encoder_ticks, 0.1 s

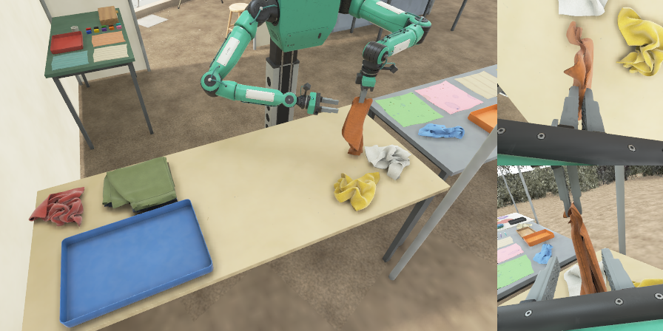R joints 34 48 -63 114 -162 0 -147, 557 -57 1077, 53 85 -5, 85 -53 -1, 55. L joints 84 20 -84 89 84 -94 126, 610 30 1127, -1 0 -100, 85 -53 0, 6. Torso joints 789. Base. Camera 1498 -800 1870, -66 23 -72, 34 94 -2
2434,2596,1329,3344,205,2049,378,55,3004,2274,1098,3059,3009,976,3483,6,789,0,0,2048

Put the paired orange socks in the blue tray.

2434,2596,1329,3344,205,2048,378,55,3002,2263,1098,3062,3007,975,3499,3,789,0,0,2048
